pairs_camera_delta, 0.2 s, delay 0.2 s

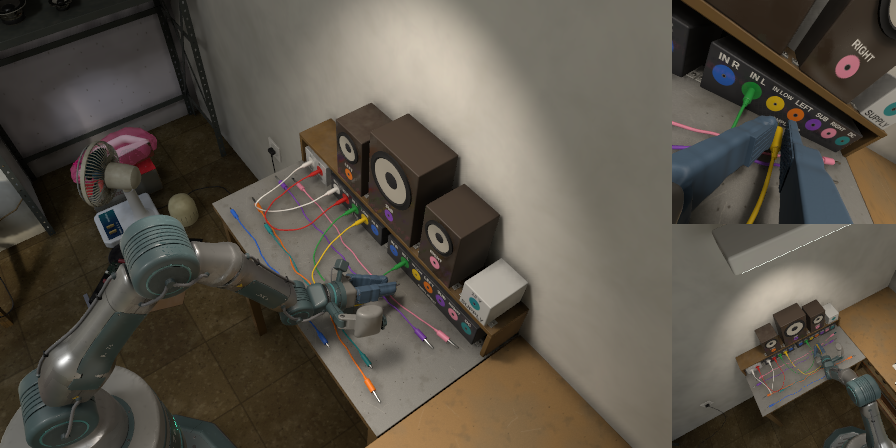R 128 151 1283, 89 -8 44, 43 44 -78, 10. Base. Camera 1167, -3 -62 -78

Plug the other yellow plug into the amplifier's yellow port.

position x=+21 y=-9 z=+16 rotation rx=-0.2 ry=-1.7 rz=-3.3 grip=-10 | base forward=+0 left=+0 turn_left=+0.0
